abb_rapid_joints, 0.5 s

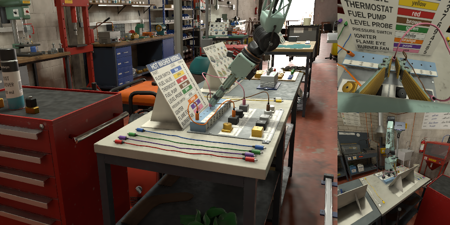R joints 45 28 128 103 26 -143, 646 -412 949, 62 -2 -78, -1 -100 2, 14. Torso joints 46. Base. Camera 231 980 1315, 40 -87 -28, -91 -41 -3
MoveAbsJ [44.9,27.9,128.5,103.4,25.7,-143.0], vmax, fine, tool0;
g_MoveTo 13.5;
Set_torso [45.5];
Set_base [0.0,0.0,0.0];

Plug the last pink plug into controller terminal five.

MoveAbsJ [44.7,29.2,128.9,107.3,25.8,-147.2], vmax, fine, tool0;
g_MoveTo 0.0;
Set_base [0.0,-0.1,0.0];
